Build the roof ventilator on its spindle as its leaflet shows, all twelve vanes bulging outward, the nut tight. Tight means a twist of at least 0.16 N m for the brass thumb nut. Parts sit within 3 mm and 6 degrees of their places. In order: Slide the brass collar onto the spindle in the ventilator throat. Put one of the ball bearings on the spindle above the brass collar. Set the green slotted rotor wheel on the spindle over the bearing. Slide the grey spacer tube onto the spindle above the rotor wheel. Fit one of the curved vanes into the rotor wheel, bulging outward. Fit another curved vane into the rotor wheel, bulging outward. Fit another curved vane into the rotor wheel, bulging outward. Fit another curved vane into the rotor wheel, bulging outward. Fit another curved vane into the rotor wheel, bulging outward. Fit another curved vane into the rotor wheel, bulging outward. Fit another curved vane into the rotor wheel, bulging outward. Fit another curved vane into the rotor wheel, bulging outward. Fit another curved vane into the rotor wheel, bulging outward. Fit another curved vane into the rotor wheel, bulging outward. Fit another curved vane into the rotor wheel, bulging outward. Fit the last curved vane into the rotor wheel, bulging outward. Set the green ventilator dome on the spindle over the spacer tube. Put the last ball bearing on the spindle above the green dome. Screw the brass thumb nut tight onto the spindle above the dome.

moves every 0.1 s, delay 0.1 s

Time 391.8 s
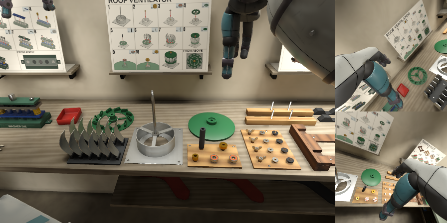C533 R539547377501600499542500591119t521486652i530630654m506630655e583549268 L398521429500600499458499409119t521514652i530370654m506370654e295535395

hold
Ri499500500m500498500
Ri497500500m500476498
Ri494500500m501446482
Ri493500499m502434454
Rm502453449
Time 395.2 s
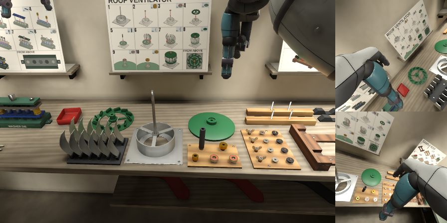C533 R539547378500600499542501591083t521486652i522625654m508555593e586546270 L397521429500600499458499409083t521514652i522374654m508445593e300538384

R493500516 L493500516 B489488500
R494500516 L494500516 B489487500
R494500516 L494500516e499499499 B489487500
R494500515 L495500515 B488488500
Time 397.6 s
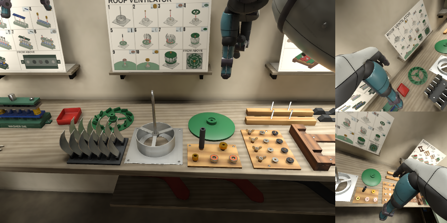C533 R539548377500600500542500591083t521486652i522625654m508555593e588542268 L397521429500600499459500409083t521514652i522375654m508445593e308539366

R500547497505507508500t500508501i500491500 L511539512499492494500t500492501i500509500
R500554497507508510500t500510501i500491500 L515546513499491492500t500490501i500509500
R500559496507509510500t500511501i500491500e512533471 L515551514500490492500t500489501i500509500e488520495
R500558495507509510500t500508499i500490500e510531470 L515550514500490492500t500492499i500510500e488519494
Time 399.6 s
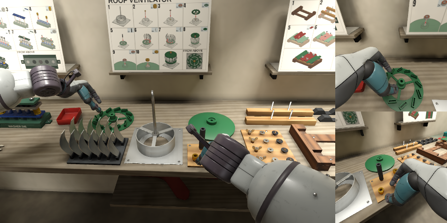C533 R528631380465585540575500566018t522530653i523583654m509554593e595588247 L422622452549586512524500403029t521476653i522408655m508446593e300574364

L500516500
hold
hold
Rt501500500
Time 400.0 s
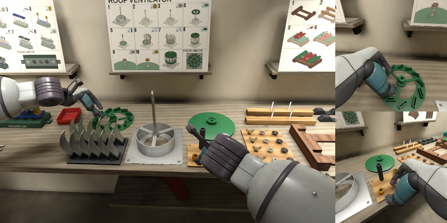C533 R528631380465585540575500566020t521530653i523586654m509554593e595588247 L423628452551585515527500404029t521476653i522408655m508446593e300576364

R498501502
R491504509
R484508516e495505525
R483514517
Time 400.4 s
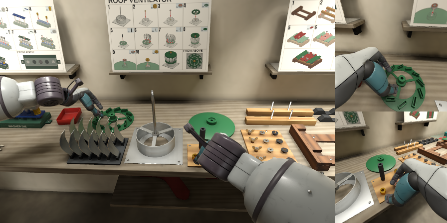C533 R526632382465585540575500566020t522530653i523586654m509554593e595589249 L423628452551585515527500404029t521476653i522408655m508446593e300576364

R488517513
R494512506
hold
hold
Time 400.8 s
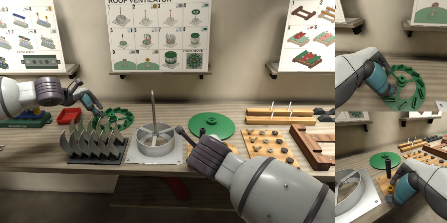C533 R521638387465585540575501566020t522530653i523586654m509554593e593592257 L423628453551585515527500404029t521476653i522408655m508446593e300576364

hold
Rt500501500
Rt500505500i500497500
hold
Ri500497500
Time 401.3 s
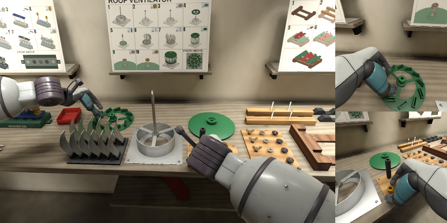C533 R521637387465585540575500566019t522531653i523586654m509554593e593592257 L423628452551585515527500404029t521476653i522408655m508446593e300576364

Rt499503500i500497500
Rt499503500i500497500
Rt499503500i500497500
Rt500504500i500497500
Rt500504500i500496500
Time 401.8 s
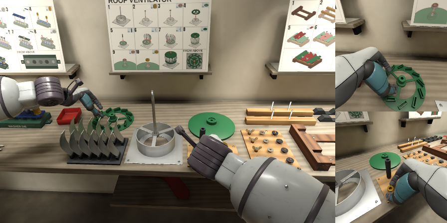C533 R521637387465585540575500566010t521537653i523581654m509554593e593592257 L423628452551585515527500404029t521476653i522408655m508446593e300576364

Rt500504500
Rt500504500i500496500
Rt500502499i500498499m500500499
Rt501505498i501495498m500500497
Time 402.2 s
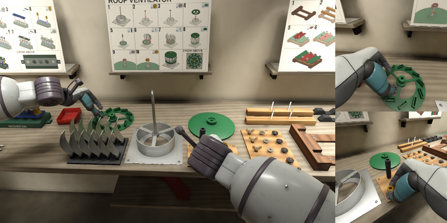C533 R521637387465585540575500566006t521540653i523578655m509554593e593592257 L423628452551585515527500404029t521476653i522408655m508446593e300576364

R500501500t501509497i501491497m500499496
R500498500i501492498m500500496
R500487500m500500496
R499473500m500500496
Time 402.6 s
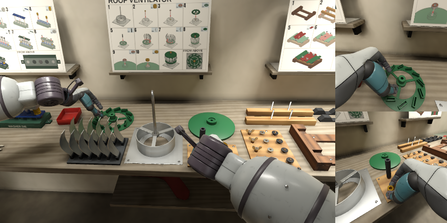C533 R521637387465585540575500566005t521541653i524577654m509554589e593592257 L423628452551585515527500404029t521476653i522408655m508446593e300576364

R498458501m500500496
R496449502m500500496e501477509
R496443502e501472510
R495443502m500500496e500473511
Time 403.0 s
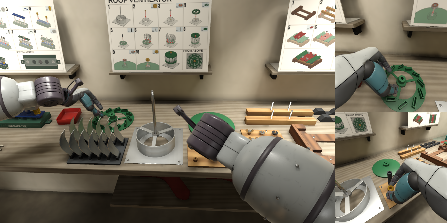C533 R520619387465584540575500566005t521541653i524577654m509554584e594586259 L423628452551585515527500404029t521476653i522408655m508446593e300576364

R494443503e499475513
R493443504e497475516
R488445507m500501498e495474521
R481449511
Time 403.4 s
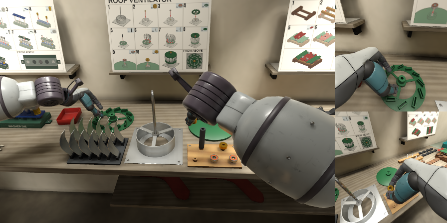C533 R518595389465585540575500566005t521541653i524577654m509554580e593575264 L423628452551585515527500404029t521476653i522408655m508446593e300576364

R471458517
R462467523
R456481527
R455491527
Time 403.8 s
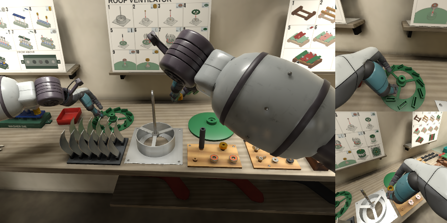C533 R505579396465585540575500566005t521541653i524577654m509555579e588566279 L423628452551585515527500404029t521476653i522408655m508446593e300576364

R462499522e478492539
R473501516
R486501508
hold
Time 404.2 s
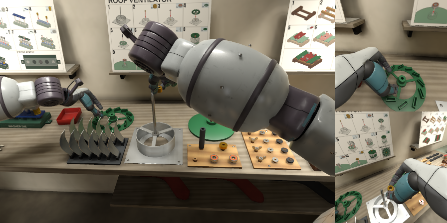C533 R491578405465585540575500566005t521541653i524577654m509555579e579563296 L422628453551585515527500404029t521476653i522408655m508446593e300576364

hold
R500500500500499500500
hold
R500500500
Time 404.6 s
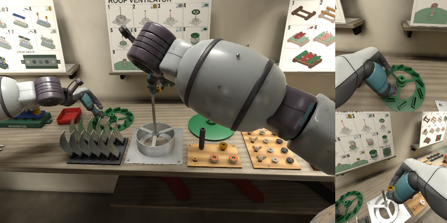C533 R491579405465585539575500566005t521541653i524577654m509555579e578563297 L423628452551585515527500404029t521476653i522408655m508446593e300576364

R499500501
R495500507
R489501514
R487503516
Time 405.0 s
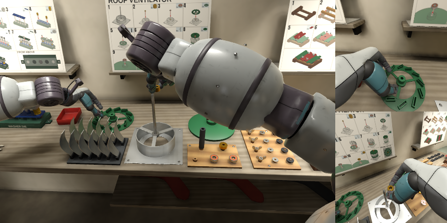C533 R490579407465585539575500566005t521541653i524577654m509555579e577563298 L423628452551585515527500404029t521476653i522408655m508446593e300576364

R489504514
R494503507
R499501502
hold
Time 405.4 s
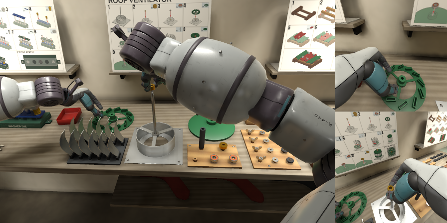C533 R486580412465585539575500566005t521541653i524577654m509555579e573563304 L422628453551585515527500404029t521476653i522408655m508446593e300576364

hold
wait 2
R500501500
R500503500
R500505500
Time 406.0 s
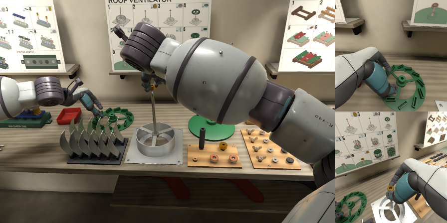C533 R486580412465585539575500566005t521541653i524577654m509555579e574563304 L423628452551585515527500404029t521476653i522408655m508446593e300576364

R500506500
R500506500
R500506500
R500506500
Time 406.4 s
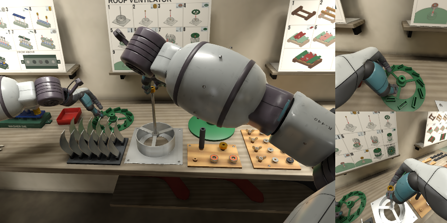C533 R486582412465585539575500566005t521541653i524577654m509555579e574565304 L423628452551585515527500404029t521476653i522408655m508446593e300576364

R500506500
R500505500
R500503500
hold
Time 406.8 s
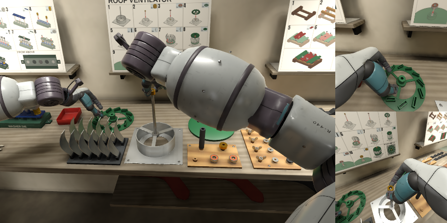C533 R486585412465585539575500566005t521541653i524577654m509555579e574566303 L423628452551585515527500404029t521476653i522408655m508446593e300576364

hold
R501517500
R501534500
R501548500
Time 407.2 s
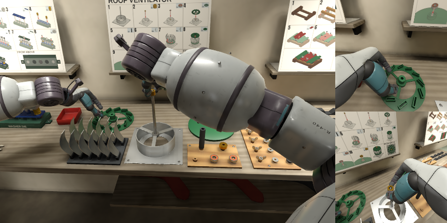C533 R486587412465585540575500566005t521541653i524577654m509555579e574567303 L422628452551585515527500404029t521476653i522408655m508446593e300576364

R501550501
R501552500
R500551500501501500500e501524496
R501548500
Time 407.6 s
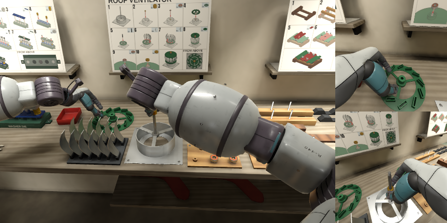C533 R486607412465585539575500566005t521541653i524577654m509555579e575579301 L422628452551585515527500404029t521476653i522408655m508446593e300576364

R501543500
R501533500
R501523500
R501511500
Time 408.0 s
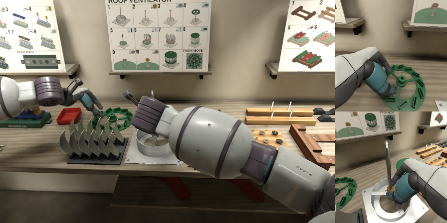C533 R486625411465585540575500566005t522540653i524577654m509555579e575587300 L422628452551585515527500404029t521476653i522408655m508446593e300576364

hold
hold
hold
R500500500
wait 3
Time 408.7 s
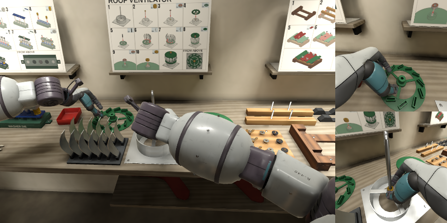C533 R486627411465584540575500566005t522540653i524577654m509555579e575589300 L423628452551585515527500404029t521476653i522408655m508446593e300576364

R501501501500497500500t500505499i500496499
R502501501500494500500t500501500i500499500
R501501501499495500500t500499500i500501500
R501501501
Rt500500499i500502500
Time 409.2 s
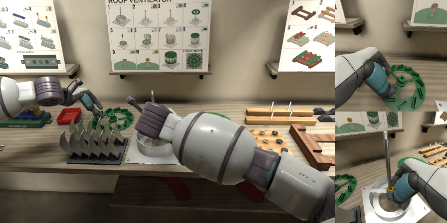C533 R486627411463585538572499570007t522538653i524576654m509555579e576589298 L423628452551585515527500404029t521476653i522408655m508446593e300576364

R501500499t500500499i499503500
R508497492t500497500i499506501
R516494484t500490500i498512501m500500502
R525491475t500488501i498515501m500498509
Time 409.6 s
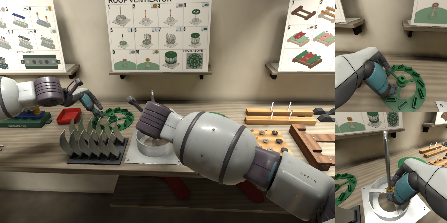C533 R487627410463585538571500570010t522537653i523579654m509555579e577588297 L422628453551585515527500404029t521476653i522408655m508446593e300576364

R531491469500501500500t499491500i499508500m500498510
R534493465500502500500m500499509
R536496465500503500500m500501506e522493453
R539498467499503500500e521491451
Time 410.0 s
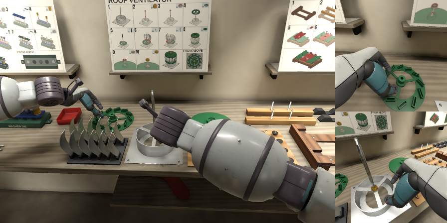C533 R499624398464585539572499569026t521526653i522591655m509553589e586586282 L423628452551585515527500404029t521476653i522408655m508446593e300576364

R542500471499502500500e518492450
R545504479499501500500e515494452
R549506486500501500500
R550509493
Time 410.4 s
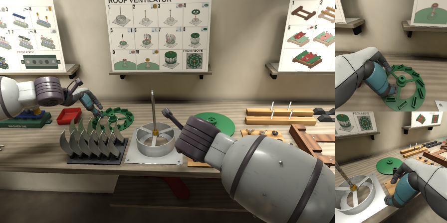C533 R516624387465585540575500567027t521525653i522591655m509554592e593583261 L423628452551585515527500404029t521476653i522408655m508446593e300576364

R549512498
R539519501
R526526502
R511526503
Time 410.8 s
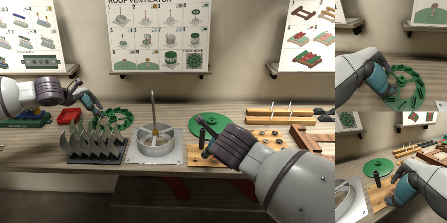C533 R535629385465585540575500566027t521525653i522591655m509554592e596584247 L423628452551585515527500404029t521476653i522408655m508446593e300576364

R503522503e499506501
R498512502
R499505500
hold
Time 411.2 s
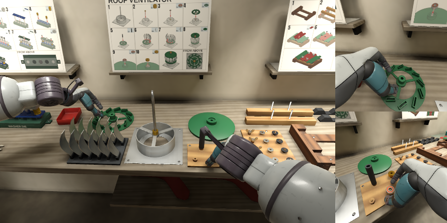C533 R538638386465585540575500566027t521525653i522591655m509554592e596587246 L423628453551585515527500404029t521476653i522408655m508446593e300576364

hold
hold
R500501501
R500502501
R500502500
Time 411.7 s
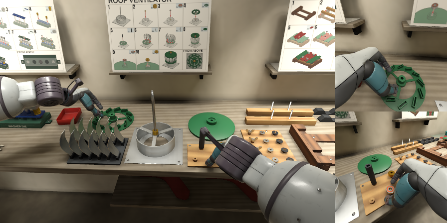C533 R538638386465585540575500566027t521525653i522591655m509554592e596587246 L423628452551585515527500404029t521476653i522408655m508446593e300576364

R500502500
R500503500
R500500500
hold
hold
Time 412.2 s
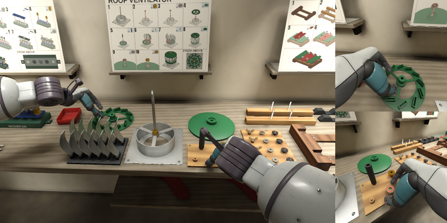C533 R538638386465585540575500566027t522525653i522591655m509554592e596587246 L423628452551585515527500404029t521476653i522408655m508446593e300576364

hold
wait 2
R500499500
R499498500t500504500i501496500
hold
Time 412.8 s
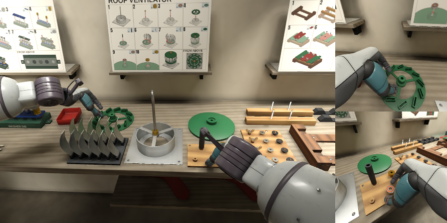C533 R538638386465585540575500566027t521525653i522591655m509554592e596587246 L423628452551585515527500404029t521476653i522408655m508446593e300576364

Rt500504500i500496500
Rt500503500i500496500
Rt500503500i500496500
Rt500503500i501496500
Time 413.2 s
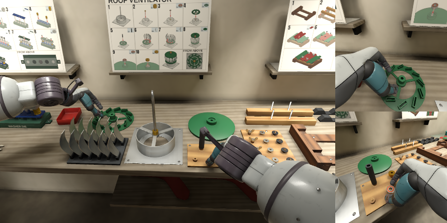C533 R538638386465585540575500566020t522530653i523586655m509554592e596587246 L423628452551585515527500404029t521476653i522408655m508446593e300576364

Rt500503500i501496500
Rt499503500i500496500
R500498500500501501500t500503500i500496500
R500488500t499500500i500501500
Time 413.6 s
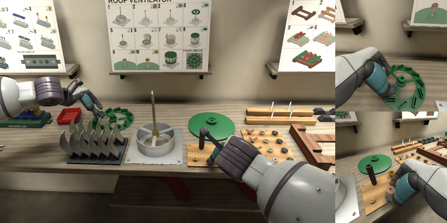C533 R538638386465585540575500566015t521533653i523581655m509554592e596587246 L423628452551585515527500404029t521476653i522408655m508446593e300576364

R499475500500500500500t500502499i500497499
R497460502t501506498i501494498m500500497
R494451503t501510498i501490498m500499496
R493446503m500500496e500479510
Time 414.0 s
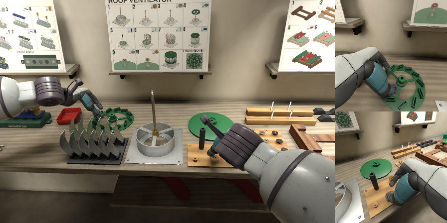C533 R537626386465585540575500566009t522537652i524577653m509554591e596584247 L423628452551585515527500404029t521476653i522408655m508446593e300576364

R494456503t499497502i499504502m500500503e500480509
R497476502t499497502i499503502
Rt500499502i500501502
Rt500504500i500496500
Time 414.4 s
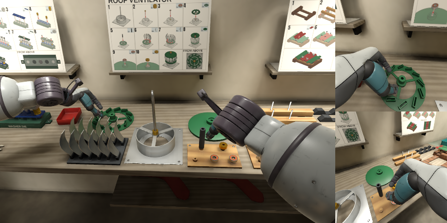C533 R535612387465585540575500566007t521538653i524577655m509554592e596577250 L422628452551585515527500404029t521476653i522408655m508446593e300576364

Rt500506500i501495500
Rt500506500i501494500
hold
Rt500504500i501494500
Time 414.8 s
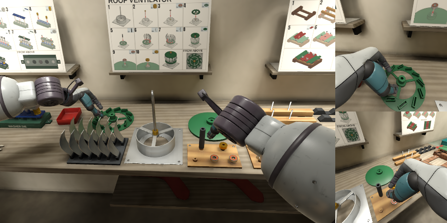C533 R535612387465585540575500566000t522544653i525570655m509554593e596577250 L423628452551585515527500404029t521476653i522408655m508446593e300576364

Ri500496500
R501504499t500496500i499505500
R502509498t500492500i498512500
R504517497501500499500t500489500i498516500
